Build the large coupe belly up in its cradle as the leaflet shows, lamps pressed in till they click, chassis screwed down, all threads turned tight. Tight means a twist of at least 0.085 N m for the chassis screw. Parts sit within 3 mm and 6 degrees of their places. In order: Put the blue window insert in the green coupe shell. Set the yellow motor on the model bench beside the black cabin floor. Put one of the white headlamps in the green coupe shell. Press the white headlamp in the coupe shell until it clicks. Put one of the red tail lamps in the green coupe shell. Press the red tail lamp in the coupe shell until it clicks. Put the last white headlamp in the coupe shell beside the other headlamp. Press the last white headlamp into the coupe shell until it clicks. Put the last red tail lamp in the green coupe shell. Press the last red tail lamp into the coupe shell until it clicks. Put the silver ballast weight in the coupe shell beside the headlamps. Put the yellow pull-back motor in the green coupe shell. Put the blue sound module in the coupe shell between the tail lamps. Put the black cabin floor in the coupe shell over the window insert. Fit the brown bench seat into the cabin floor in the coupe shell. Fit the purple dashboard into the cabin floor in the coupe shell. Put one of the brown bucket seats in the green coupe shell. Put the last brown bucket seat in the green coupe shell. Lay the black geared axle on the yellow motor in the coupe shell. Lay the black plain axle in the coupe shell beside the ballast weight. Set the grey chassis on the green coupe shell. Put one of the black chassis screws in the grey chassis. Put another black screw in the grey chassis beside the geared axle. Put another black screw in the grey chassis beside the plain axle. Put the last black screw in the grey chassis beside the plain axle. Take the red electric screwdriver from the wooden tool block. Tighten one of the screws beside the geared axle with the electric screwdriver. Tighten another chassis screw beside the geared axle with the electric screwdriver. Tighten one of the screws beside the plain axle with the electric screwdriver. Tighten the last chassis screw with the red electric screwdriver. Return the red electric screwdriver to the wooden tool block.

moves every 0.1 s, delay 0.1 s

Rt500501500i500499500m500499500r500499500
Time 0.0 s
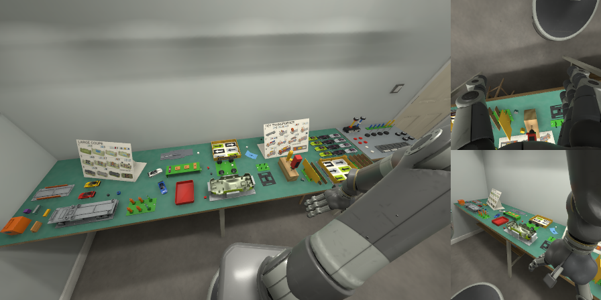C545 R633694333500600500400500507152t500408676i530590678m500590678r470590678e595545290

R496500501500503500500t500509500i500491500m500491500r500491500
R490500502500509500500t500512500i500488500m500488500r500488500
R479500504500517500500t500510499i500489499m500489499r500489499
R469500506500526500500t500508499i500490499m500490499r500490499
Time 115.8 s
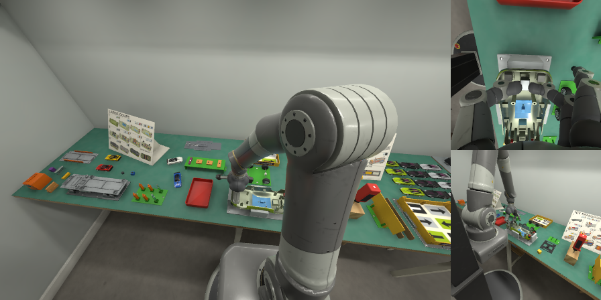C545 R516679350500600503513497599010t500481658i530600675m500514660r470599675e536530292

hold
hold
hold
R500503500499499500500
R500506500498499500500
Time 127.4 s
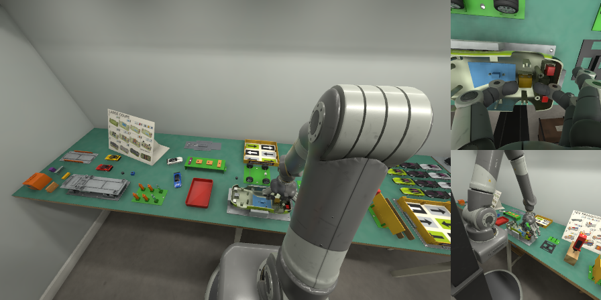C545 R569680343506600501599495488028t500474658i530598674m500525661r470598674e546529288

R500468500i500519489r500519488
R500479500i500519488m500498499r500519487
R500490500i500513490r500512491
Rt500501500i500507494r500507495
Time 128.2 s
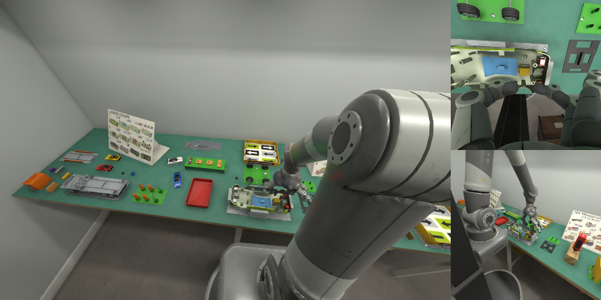C545 R569668343505600501599495488026t500474658i530619662m500524660r470624658e545526279

Ri500503497 B492500515
Ri500506494 B487500526
R499499499 B483499535
B478499545
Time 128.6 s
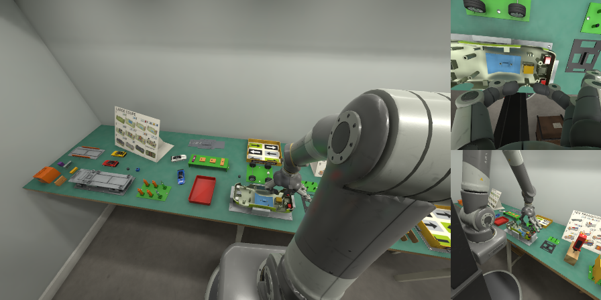C545 R569668343505600500599495488026t500475658i530618663m500524660r470624657e545526278

R499500500 B473499552
B469498559
B466498567
R499499500 B464498570
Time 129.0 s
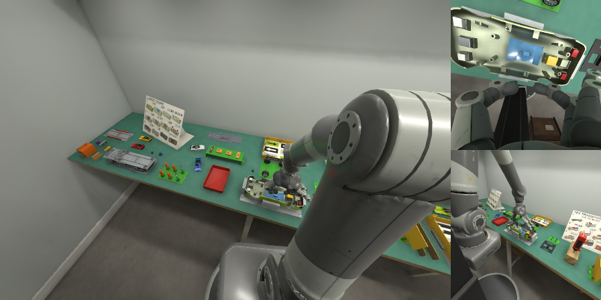C545 R569668344505600500599495488026t500475658i530619662m500524660r470624657e544526277

B462497574
R500500500 B460497578
B460497576
B461497576
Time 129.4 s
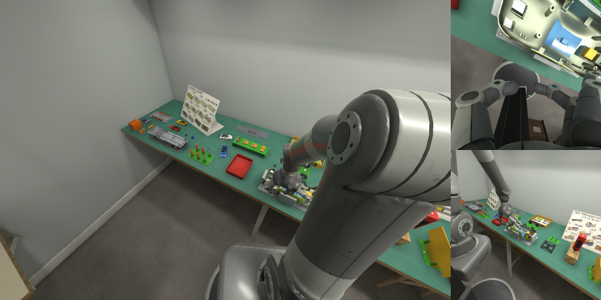C545 R569668344506600500599495488026t500475658i530619662m500524660r470624657e544526277

B462497575
B463497570
B466498565
B469498559
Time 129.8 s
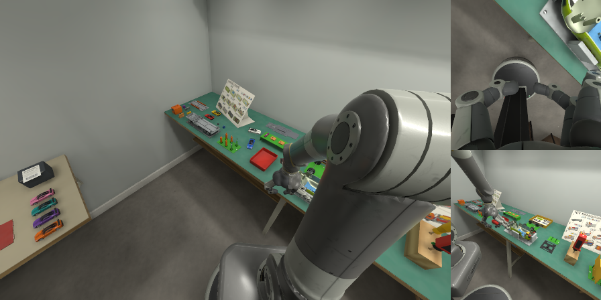C545 R569668344506600501599494488026t500475658i530619662m500524660r470624657e544526278

B473498554
B477499545
R501500500 B481499535
B486499527
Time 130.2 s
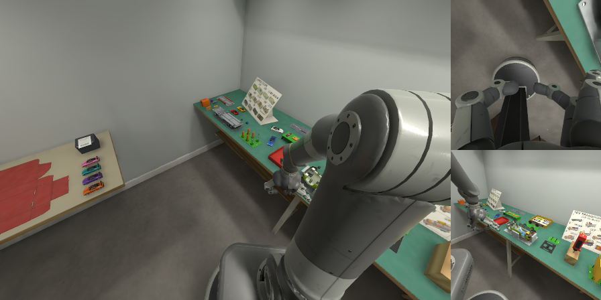C545 R569668344506600501599494488026t500475658i530619662m500524660r470624657e545526279

B492499517
R501500501 B497499507
B504499504
B513499506
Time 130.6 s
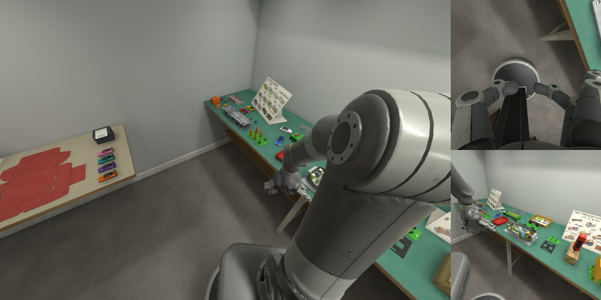C545 R569668344506600501599495488026t500475658i530619662m500524660r470624657e545526280

B521500510
R500501501 B529500516
B538500519
B545501521
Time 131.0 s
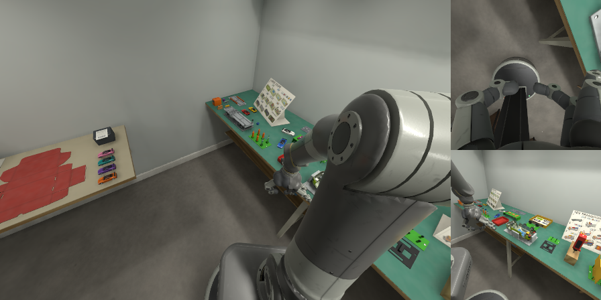C545 R569668344505600501599495488026t500475658i530619662m500524660r470624657e545526282

B551501524
B557501525
B561501526
B564502528
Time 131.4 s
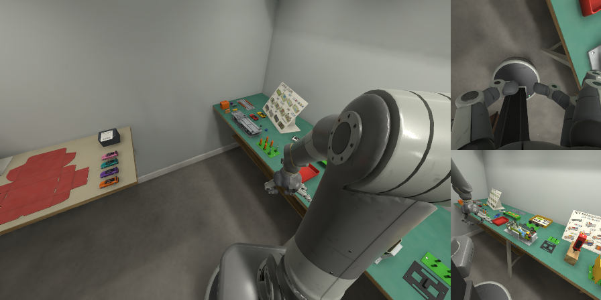C545 R569668344505600501599495488026t500475658i530619662m500524660r470624657e545526283

B567502530
R499500500 B569502529
B568502528
B567502528
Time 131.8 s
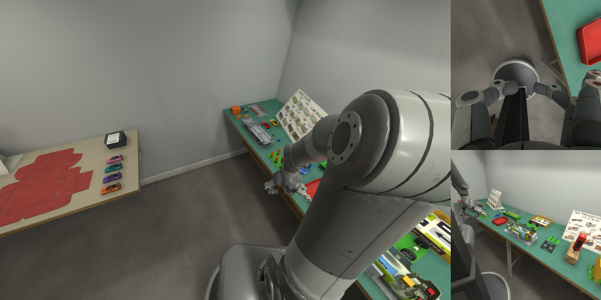C545 R569668343505600501599495488026t500475658i530619662m500524660r470624657e545526283

B565502526
B562502525
B558502523
B552502520
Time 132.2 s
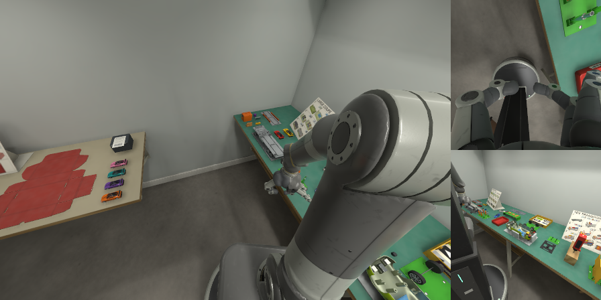C545 R569668343505600500599495488026t500475658i530619662m500524660r470624657e545526282

B545501516
B538501513
R501499499 B531501512
B523501508
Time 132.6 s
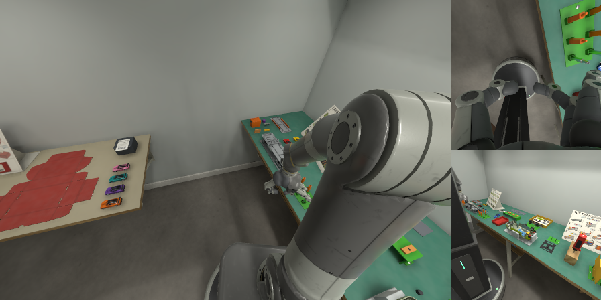C545 R569668343505600500599495488026t500475658i530619662m500524660r470624657e545526280

B514501504
hold
B501501496
B501501489
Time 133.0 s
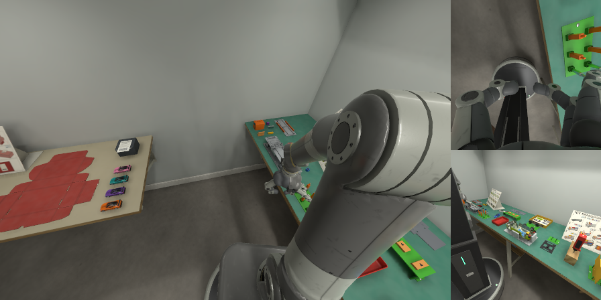C545 R569668344505600500599495488026t500475658i530619662m500524660r470624657e545526279

B502501481
B502501473
B503501466
B504501460
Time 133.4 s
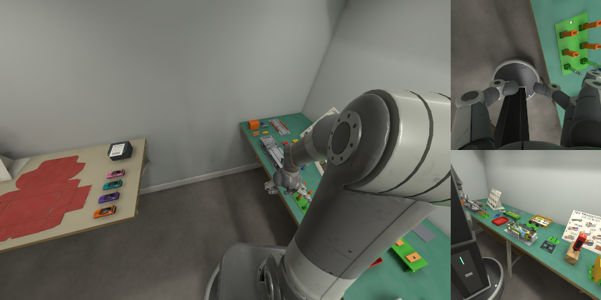C545 R569668344506600501599495488026t500475658i530619662m500524660r470624657e546526279

B505501453
R501500500 B505500446
B506500441
B507500437
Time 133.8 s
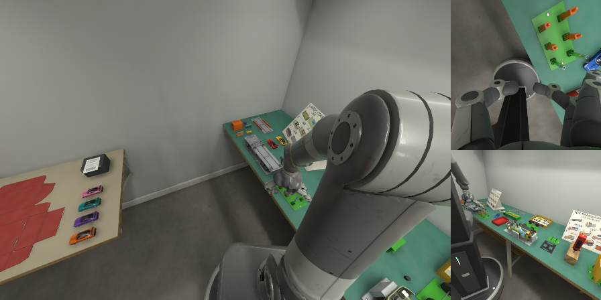C545 R569668344506600501599495488026t500475658i530619662m500524660r470624657e546526279

B507500431
B507500426
R501500499 B508500424
B508500421
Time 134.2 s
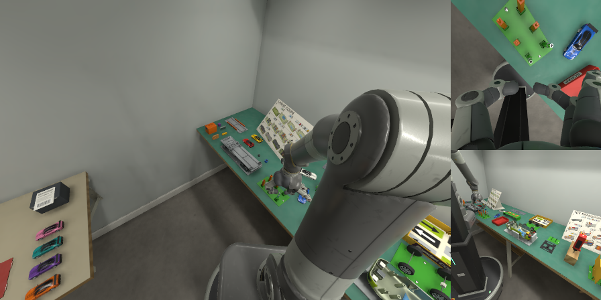C545 R569668344505600501599495488026t500475658i530619662m500524660r470624657e546526279

R500500500500501500500 B508500418
B509500417
B509500416
B509500416
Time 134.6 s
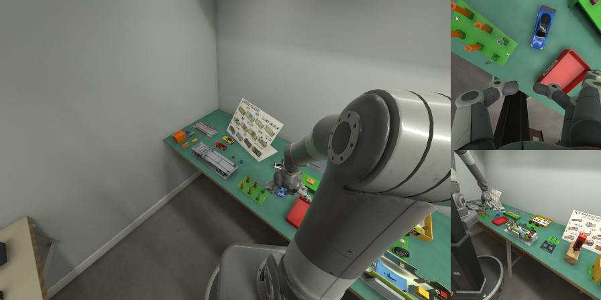C545 R569668343505600501599495487026t500475658i530619662m500524660r470624657e547526279

B508500417
B508500419
R500500500 B508500421
B508500424
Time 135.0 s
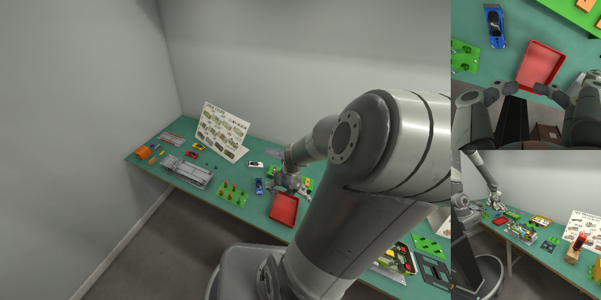C545 R569668343505600501599495487026t500475658i530619662m500524660r470624657e547526279

B508500428
B507500433
B507500437
B506500443
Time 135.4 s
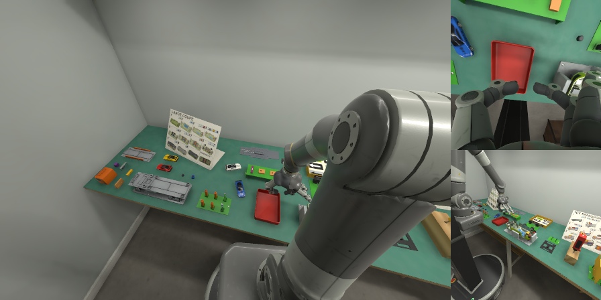C545 R570668343505600500599495487026t500475658i530619662m500524660r470624657e546526279

B505500450
B505501457
R499500500 B504501464
B503501470
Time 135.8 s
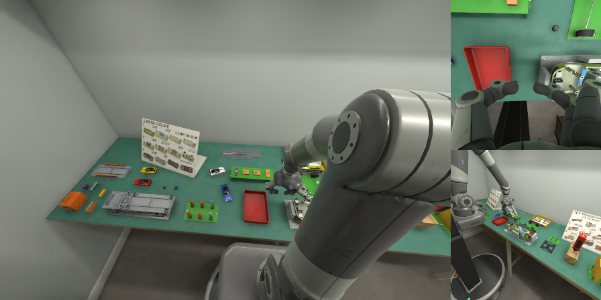C545 R569668343505600501599495487026t500475658i530619662m500524660r470624657e546526279

R500500500500499500500 B503501479
B502501487
R499500500 B501501494
hold
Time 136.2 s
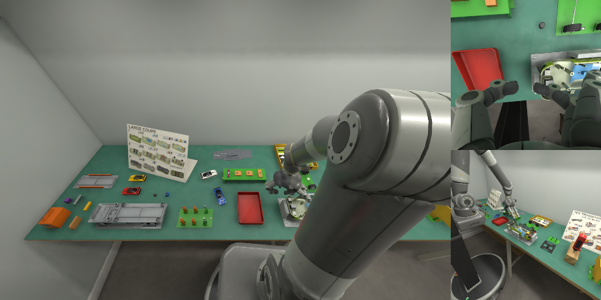C545 R569668343505600500599495488026t500475658i530619662m500524660r470624657e545526279

hold
hold
hold
hold
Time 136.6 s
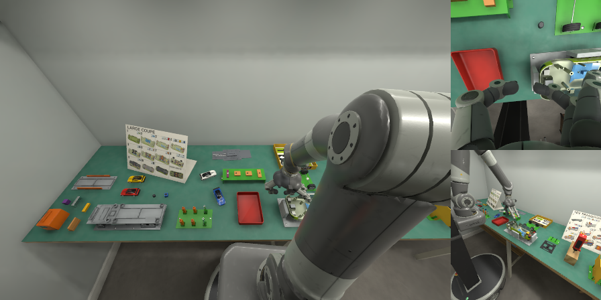C545 R569668343505600501599495488026t500475658i530619662m500524660r470624657e545526279

R499494500 B500500500
R497488500t500504500m500496500
R487484501500499500500t500502499i500505495m500497499r500499501
R473485503500498500500t500507496i500503498m500489495r500496504
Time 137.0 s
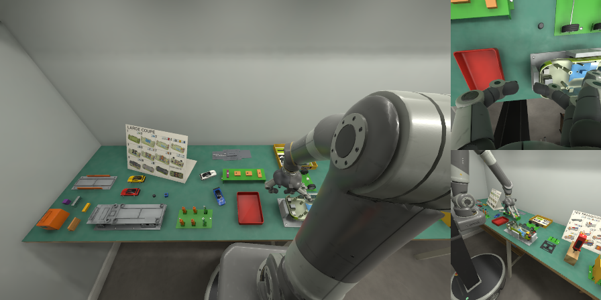C545 R568664343505600501599495488022t500476658i530619662m500522660r470624657e545525275

R457492504500497500500t500501499i500506495m500498499r500501500
R445500505499497500500t500505498i500503497m500492497r500496503
R439505506499497501500t500500502i500503497m500503503r500501499
R438506507500496501500t500501500i500501499m500497500r500501499
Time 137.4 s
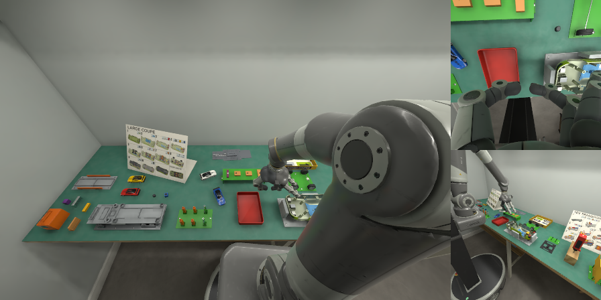C545 R547662346506600501600494492011t500480656i530622659m500515657r470620661e541525274

R438506506500496501500t500499502i500502498m500504503r500503497
R437506505500496501500t500499501r500505496
R437506506500496501500i500501499
R438507506500496502500
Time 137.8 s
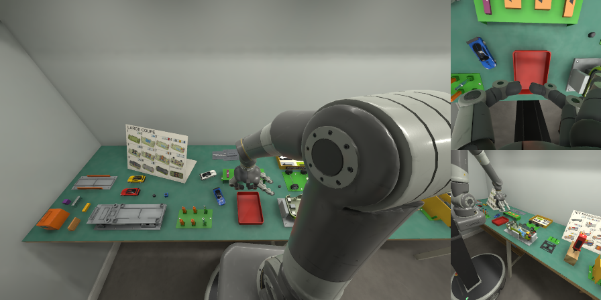C545 R520664348506600501600494498015t500480658i530624657m500518660r470620661e535527281

R438507506500496502500r500504496
R437506506500496501500
R437506506500496501500r500503497
R437506506500496501500r500504496
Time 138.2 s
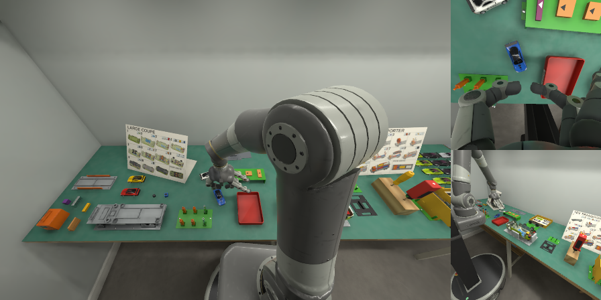C545 R491667351505600501600495504016t500479658i530625657m500518660r470622660e524531290

R438506506500496501500
R438506507500496502500r500503497
R438506507500496502500
R438506506500496501500
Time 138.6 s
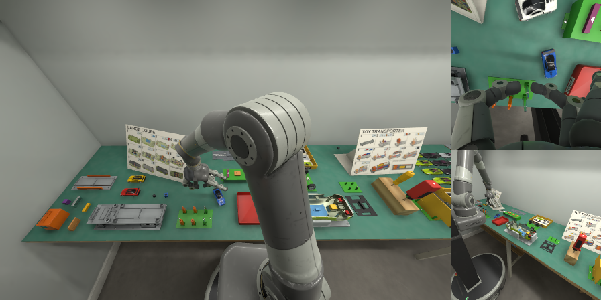C545 R464670354504600500599496510016t500479658i530625657m500518660r470621660e511539299

R438506506501496501500
R438507506501496501500r500503497
R440510506500496501500
R444515506500496501500
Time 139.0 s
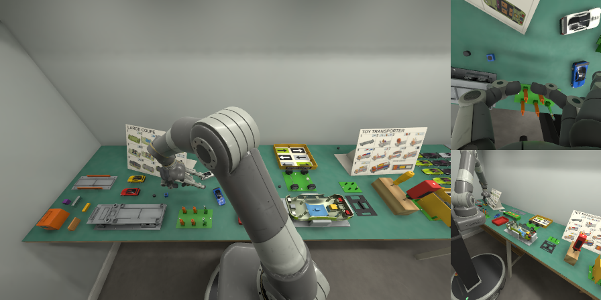C545 R436673356505600500599495516016t500479658i530625657m500518660r470620661e495551305

R455524505501497501500r500503497
R467529504501498502500
R481525503r500503497
R492518502r500503497
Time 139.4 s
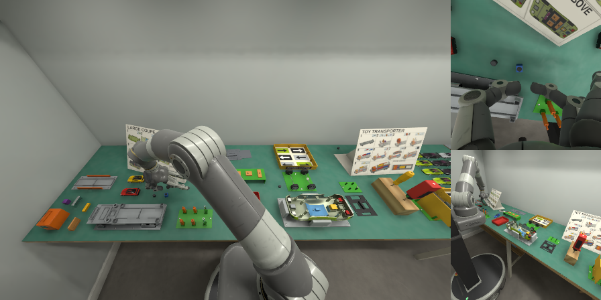C545 R417683358504600500598496520016t500479658i530625657m500518660r470619662e484564310

R498509501r500506494
hold
hold
hold
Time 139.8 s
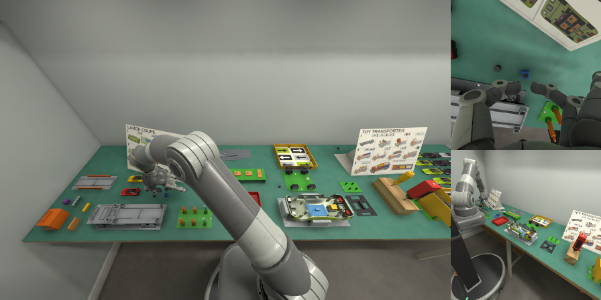C545 R416687358503600501598497520016t500479658i530625657m500518660r470618663e483565310

hold
hold
R501506500500498500500
R501514500500497500500
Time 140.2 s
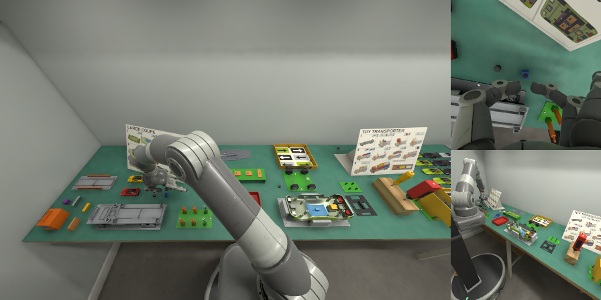C545 R416688358503600501598497521016t500479658i530625657m500518660r470619662e483566310

R500522500500498500500
R500525499500498500500
R500519499
R501509500
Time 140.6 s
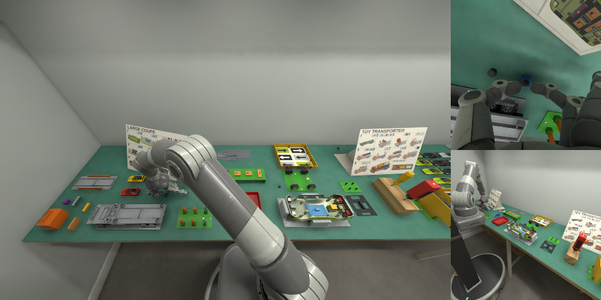C545 R416697358503600501597497524016t500479658i530625657m500518660r470619662e480570312

hold
R501501500
Re502501503
R500500500t500504500m500496500
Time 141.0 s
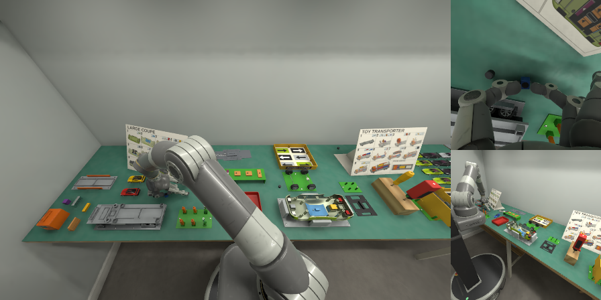C545 R416698358503600501597497524016t500479658i530625657m500518660r470619662e481571313

Rt500505500m500495500
Rt500505500m500495500
Rt500499500m500499500
Rt500501498i500498502m500496497r500505496
Rt500502498i500494505m500495497r500502498
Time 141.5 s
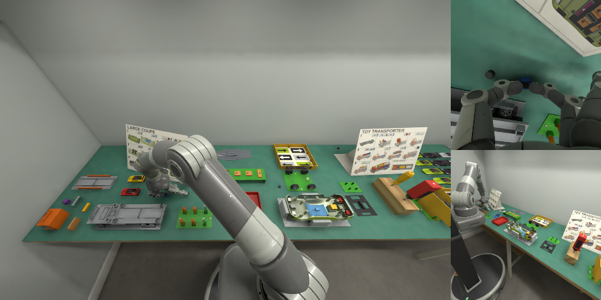C545 R416698358503600501597497524010t500482659i530625657m500516661r470619662e481571313

Rt500503498i500493506m500494497r500499500
Rt500504498i500492506r500497502
Ri500492506m500493497r500498502
Rt500505498i500492506r500499500
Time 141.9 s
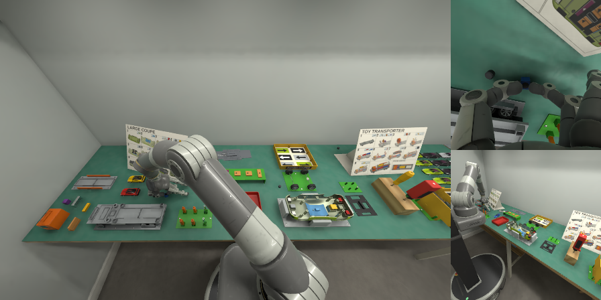C545 R416698358503600501597497524010t500481658i530616664m500515660r470613666e481571313

Rt500505497i500492505m500492496r500499500
R500499500t500506497i500492505m500491496r500497502
R500494500i500492505m500490495r500492505
R500486500i500492505r500492505
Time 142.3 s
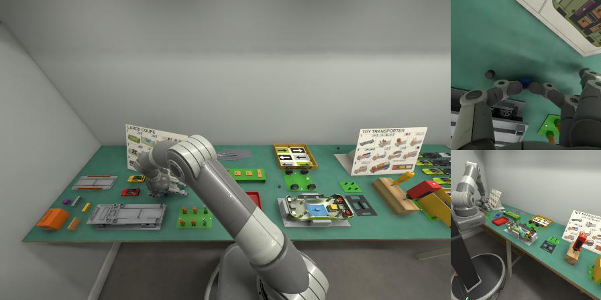C545 R416698358503600501597497524010t500481658i530606670m500515660r470611668e481570313

R500474500i500492504r500492505
R502464500t500507496r500493504
R507459499500499499500
R516458498500497499500i500497501
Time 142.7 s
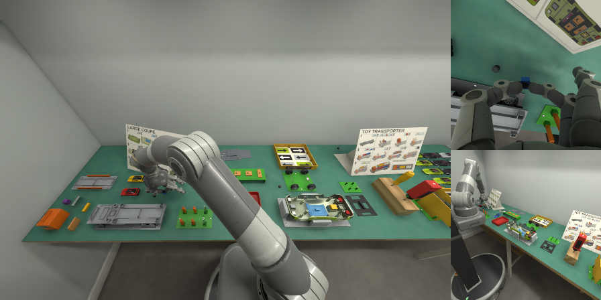C545 R417685358503600501597497524010t500481658i530597675m500515660r470601674e485562309

R530464497499495500500
R544473496499493500500r500498501
R554485495500491500500
R560494494500490499500
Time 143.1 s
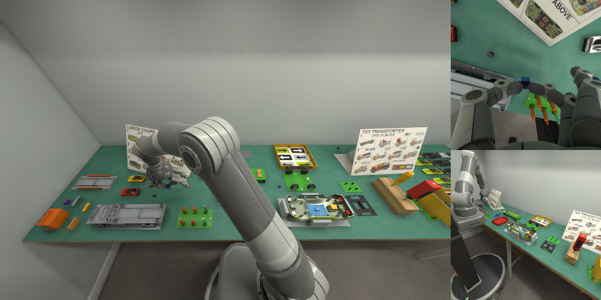C545 R432671356502600502594497533010t500481658i530595676m500515660r470599675e499547304

R563499494499490499500
R563500495499490499500e537479492
R563500494499490499500
R563500494499490499500
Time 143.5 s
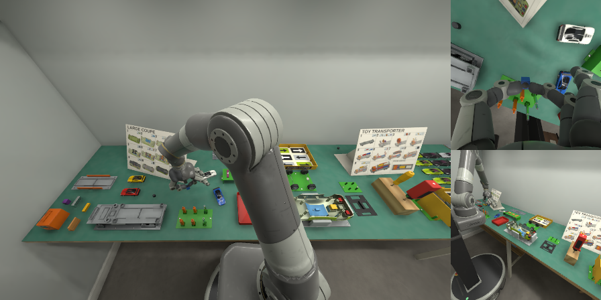C545 R460670354502600502588497548010t500481658i530595676m500515660r470598675e516537299

R563500493500490499500
R563500494500490499500
R563499494499490499500
R563499494499490499500
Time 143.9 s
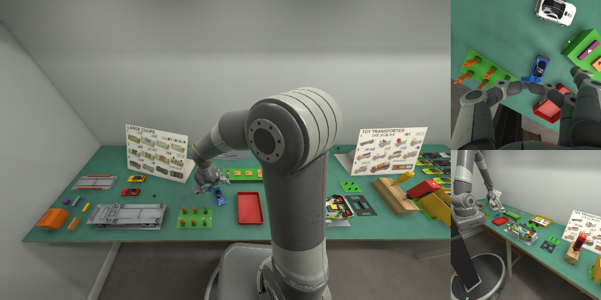C545 R488670351502600502579497561010t500482658i530595676m500515660r470598675e529531292

R563500494500490500500
R563500493500490499500
R563500493499490499500
R562500494499490499500
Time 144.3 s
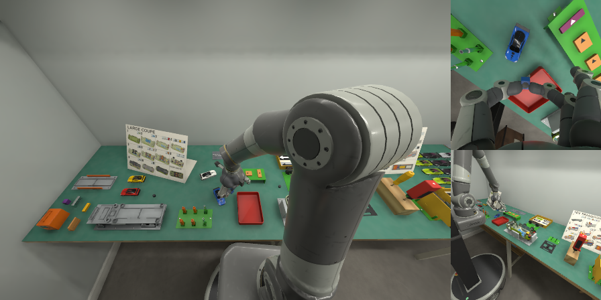C545 R516670348502600503568497573010t500482658i530595676m500515660r470598675e538527283

R563500494500490499500
R563500494500490499500
R563500494500490499500
R563499495500490499500
